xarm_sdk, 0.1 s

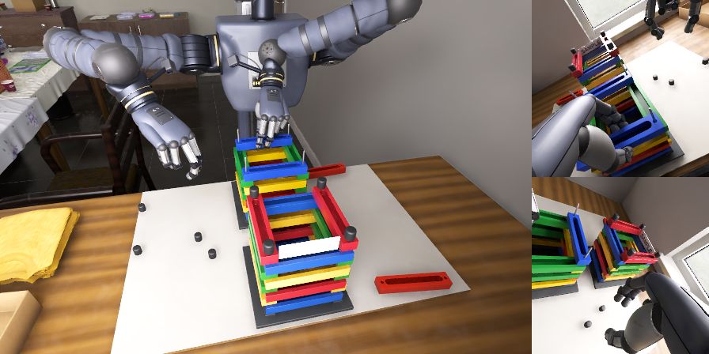R 531 -264 208, 1 0 -100, 70 72 1, 41, tips 15 19 125, 24 75 125, 7 75 125, -10 40 66, -21 39 60. L 387 -73 165, 2 -21 -98, -100 -1 -2, 24, tips 14 -26 125, 24 -64 126, 6 -65 125, -10 -43 56, -22 -42 51. Base. Camera 1057 -193 564, -78 15 -61, 20 98 0
right.set_servo_cartesian([530.8, -264.5, 207.6, 179.7, 0.1, 135.7])
right.set_gripper_position(362)
right.move_thumb(15.0, 18.7, 124.6)
right.move_index(24.0, 74.7, 125.3)
right.move_middle(6.7, 74.6, 125.3)
right.move_ring(-10.0, 40.0, 65.9)
right.move_little(-21.5, 39.3, 60.0)
left.set_servo_cartesian([386.8, -73.5, 165.4, -178.9, -11.9, -89.5])
left.set_gripper_position(210)
left.move_thumb(14.4, -25.9, 124.6)
left.move_index(23.7, -64.5, 126.0)
left.move_middle(5.9, -64.9, 125.0)
left.move_ring(-10.1, -42.6, 55.9)
left.move_little(-21.9, -41.7, 50.6)
base.move(0.0, 0.0, 0.0)

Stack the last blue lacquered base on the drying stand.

right.set_servo_cartesian([530.8, -264.3, 207.6, 179.7, 0.1, 135.7])
right.set_gripper_position(363)
right.move_thumb(15.2, 18.8, 124.7)
right.move_index(24.0, 75.0, 125.3)
right.move_middle(6.6, 74.6, 125.2)
right.move_ring(-10.0, 40.1, 65.8)
right.move_little(-21.4, 39.5, 59.6)
left.set_servo_cartesian([387.3, -73.2, 172.8, -178.9, -11.8, -89.5])
left.set_gripper_position(241)
left.move_thumb(14.4, -23.5, 124.5)
left.move_index(23.8, -67.6, 126.0)
left.move_middle(5.9, -67.5, 125.0)
left.move_ring(-10.0, -41.8, 56.0)
left.move_little(-21.3, -40.9, 51.0)
